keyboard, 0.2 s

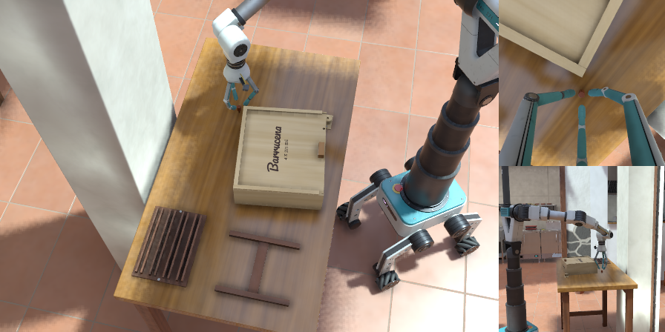R -79 1553 1210, 0 100 0, -99 0 14, 32, tips 0 -22 200, 19 11 199, -19 11 200. Base. Camera 1611, -2 85 52, 100 3 0

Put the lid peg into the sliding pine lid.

> f13
